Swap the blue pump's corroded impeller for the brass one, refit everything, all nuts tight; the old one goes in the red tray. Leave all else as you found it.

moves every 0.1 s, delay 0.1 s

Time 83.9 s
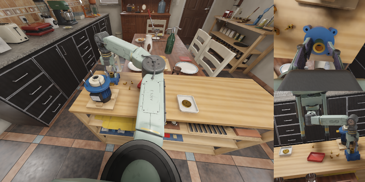C547 R449599395500600500400500500050e514550334 E505547

R500461497501500500508
R499453491500501500500
R498449483500502500514
R497449477500503500500
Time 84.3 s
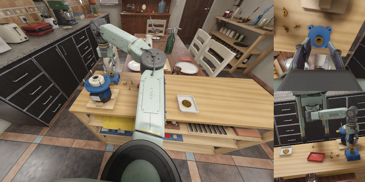C547 R449582392500600500400500501060e512541331 E505547

R497449472500503500511
R495459464499503500500e505481490
R494470455499503499514
R493484449499503499500
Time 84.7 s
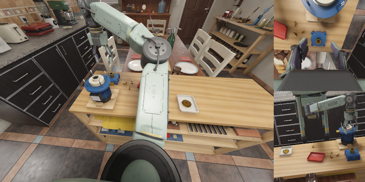C547 R447563379500600500400500505076e515532326 E505547

R493493444500503500511
R494501447499503500500
R495504453499503500506
R495505465
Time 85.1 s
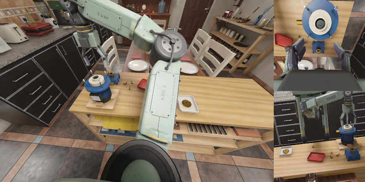C547 R444560357500600501400500510090e523528322 E505547

R497504476
R498503488
hold
hold
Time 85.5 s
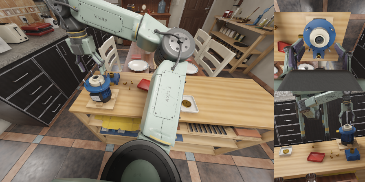C547 R443561348500600501401500511092e524527321 E505547

hold
R500513500499500500500
R500526500
R500531500
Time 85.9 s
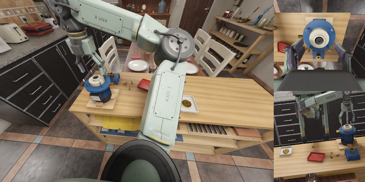C547 R442565348500600500401500511092e525529322 E505547

R500528500
R500518500
R501510500
R500504500
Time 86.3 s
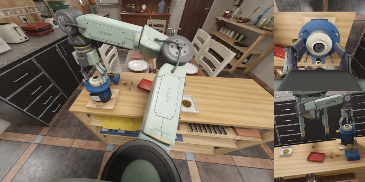C547 R442574348500600500401500511092e527532323 E505547

hold
hold
R500500500500500500460
R500500500500500500460
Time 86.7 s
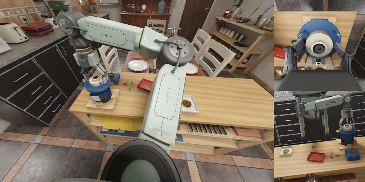C547 R442576348500600500401500511092e527533323 E505547

R500500500500500500460
R500500500500500500460
R500500500500500500460
R500500500500500500490
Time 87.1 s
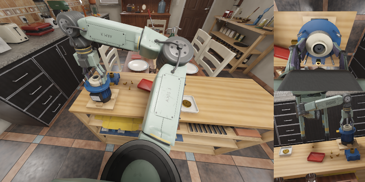C547 R442576348500600500401500511077e527533323 E505547

R500500500500500500490
R500500500500500500490
hold
hold
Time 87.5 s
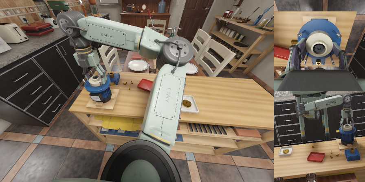C547 R442576348500600500401500511076e527533323 E505547

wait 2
R500488499e498498500
R500476499
R500468500
R502466500
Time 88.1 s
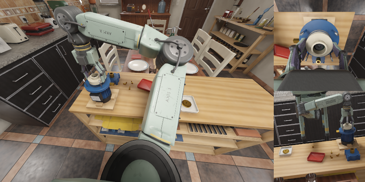C547 R442569348500600500401500511076e526530322 E505547

R512469497
R525474494
R541488491
R554502488
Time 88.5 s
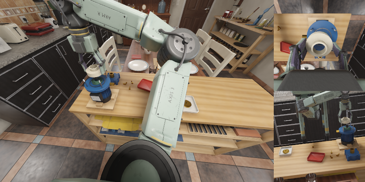C547 R450557346500600500401500511076e533527317 E505547

R559513486e553518480
R558520486
R548532489
R540545490
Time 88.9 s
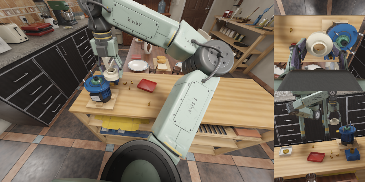C547 R473563340500600501401499511076e554535307 E505547

R531553492
R527555493e530521478
R526556494e528518475
R525555494
